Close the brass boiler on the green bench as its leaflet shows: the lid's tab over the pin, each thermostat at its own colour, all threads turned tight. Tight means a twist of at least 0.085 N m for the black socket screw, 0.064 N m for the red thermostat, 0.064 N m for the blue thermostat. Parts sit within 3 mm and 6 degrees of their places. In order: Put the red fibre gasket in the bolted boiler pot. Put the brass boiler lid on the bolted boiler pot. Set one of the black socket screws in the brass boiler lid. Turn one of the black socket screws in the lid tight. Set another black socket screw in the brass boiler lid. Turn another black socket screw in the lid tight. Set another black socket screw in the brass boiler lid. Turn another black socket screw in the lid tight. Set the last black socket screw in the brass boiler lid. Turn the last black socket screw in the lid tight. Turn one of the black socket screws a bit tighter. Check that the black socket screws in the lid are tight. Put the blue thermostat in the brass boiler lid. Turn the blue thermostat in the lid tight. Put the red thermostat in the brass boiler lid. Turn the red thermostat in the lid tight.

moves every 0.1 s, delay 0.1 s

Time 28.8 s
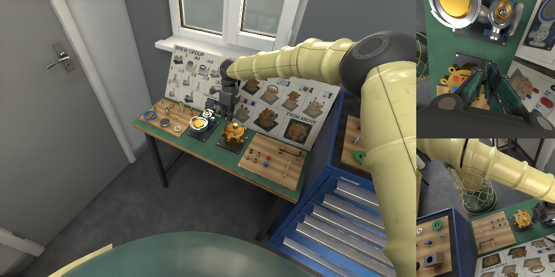C549 R522655425501600500555500584008e575545331

hold
hold
hold
hold
R500500500
R500501500
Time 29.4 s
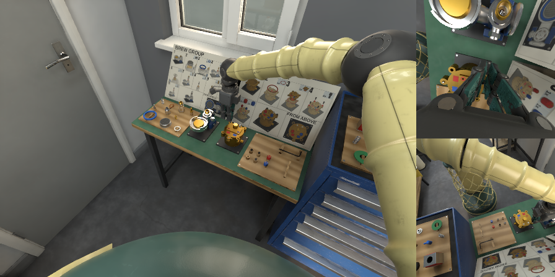C549 R522655424500600500555500584008e575545330

R500502500
R500504499
R500505499
R500504500
R500504500
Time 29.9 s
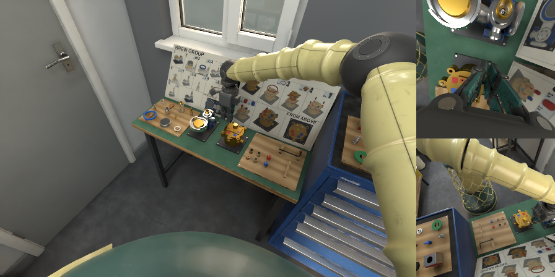C549 R522657424500600500555500584008e575546330

R500503500
R500503499
R501502500
R501504500
hold
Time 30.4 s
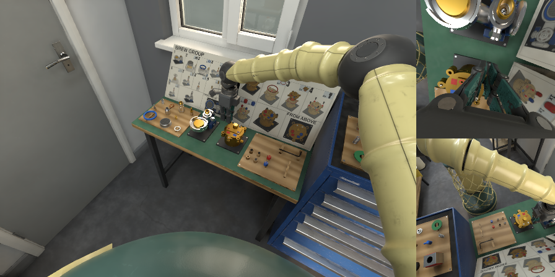C549 R522658425500600500555500584008e575547331

hold
R504503503500524500500
R507501506500548500500e489493500
R509501506500557500500e485489500
R510501504501558499500
R511499502501558498500
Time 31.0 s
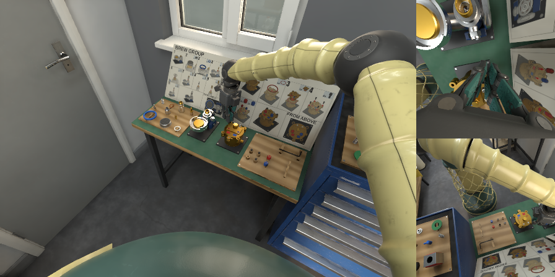C549 R524658426499600499591501541008e571545331

R511498500500553498500
R507498499500533499500
hold
hold
R501497500500500499500
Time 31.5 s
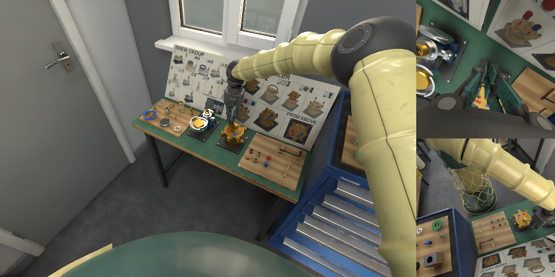C549 R528658426499600500595501470008e568540330

Re495497500
hold
hold
R501499500500500500510
R501500500500500500507e506504501
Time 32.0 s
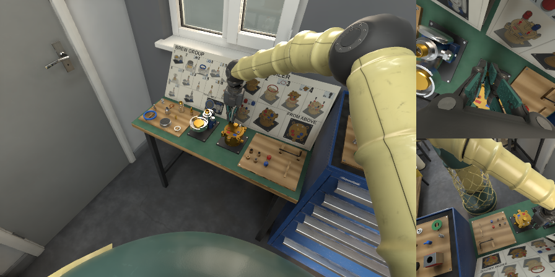C549 R528658426500600500595500470008e567539330

R500501500e508507501
R499504500e507508501
R499504500e507508501
R500503500e506506501
Re504504500
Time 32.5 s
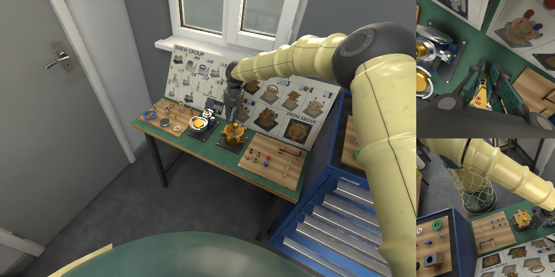C549 R528659427500600500595500470015e570542330

hold
hold
hold
R500499500
R499498500500496500500e509506500
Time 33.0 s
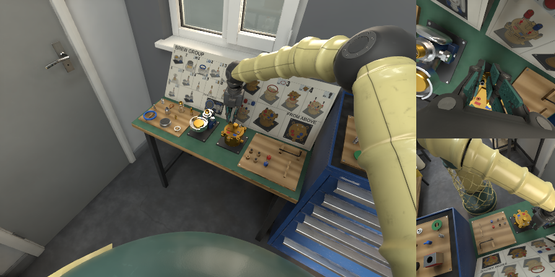C549 R528659427500600500595500470015e571543331

R494497500500475500500e527527502
R491498500500454500500e538544501
R492499500500447500500e527537500
R492499498500446500500e513521500
R490499496500446500500e505510500
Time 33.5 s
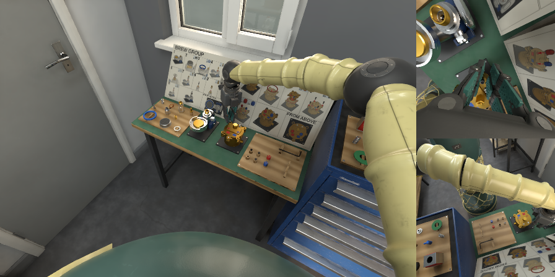C549 R524658426500600500594500535015e582557331

R492500494500448501485
R498502497500482501500
R504501503500526500500
R507500506500549500500
R509500505500554500500e491486501
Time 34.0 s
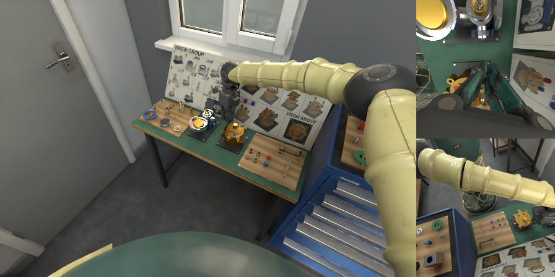C549 R523659426500600500582500557008e584560331

R510501503500555499500e489482500
R510501501500555499500e493484499
R507500500500540499510e501495499
R499500500500497499507e515523499
R492499500500459499500e521545500
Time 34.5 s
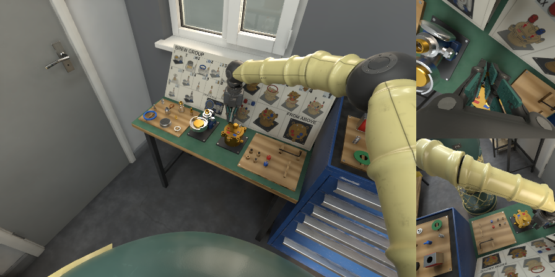C549 R527658427499600500597501477015e583554331

R491501500500445500500e514536499
R492499498501445500500e505515500
R490499495501445500500e502507500
R492501494500448500485e502504499
R498501498500482500500e499496500
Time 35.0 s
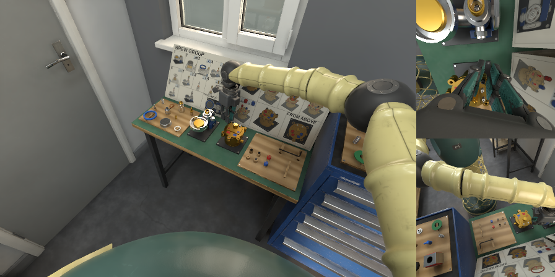C549 R523658425500600500572500569012e589568331

R504501503500526500500
R507501506500549500500
R509501505500554499500
R510501503500554499500
R510501501500553499500
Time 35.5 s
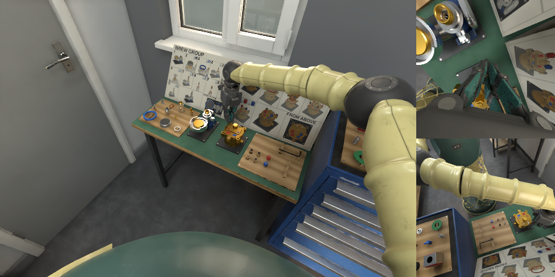C549 R525659427499600500598501519008e587566331

R508500499501542499510
R501500500501504499507
R494500500500467499500
R490500500500450499500
R490499498500446500500
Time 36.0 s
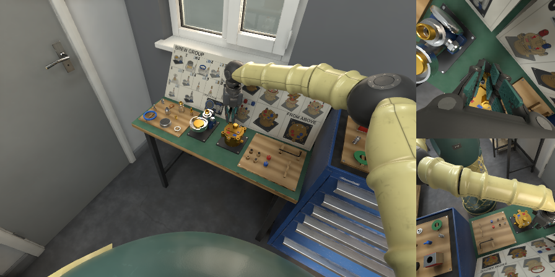C549 R526659427500600500600500507015e588564330

R491499496500446500500
R492500494500446500500
R495501496500466500485
R501501501500509500500
R506500505500542500500
